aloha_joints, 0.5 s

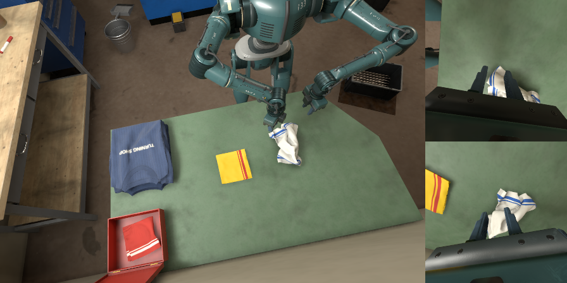R joints 103 26 -118 101 95 -61 23, 464 -82 934, 9 8 -99, -74 67 -1, 34. L joints 87 34 -101 111 83 -80 0, 399 104 918, 0 0 -100, 98 20 0, 35. Torso joints 424. Base. Camera 876 -348 1843, -39 -2 -92, 14 99 -8
[1.522, 0.596, -1.754, 1.942, 1.451, -1.394, -0.005, 0.32, 1.803, 0.460, -2.055, 1.755, 1.661, -1.061, 0.406, 0.31, 0.424, 0.000, 0.000, 0.000]

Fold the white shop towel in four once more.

[1.512, 0.547, -1.747, 1.892, 1.452, -1.396, 0.053, 0.32, 1.803, 0.477, -2.096, 1.857, 1.655, -1.103, 0.180, 0.31, 0.424, 0.000, 0.000, 0.000]
